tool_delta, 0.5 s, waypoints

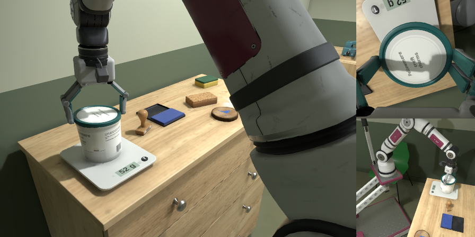R -200 302 593, -7 100 -4, -88 -8 -47, 116. Camera 430, 0 46 89, 100 -1 0

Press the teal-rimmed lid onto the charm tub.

R500501504509500500480
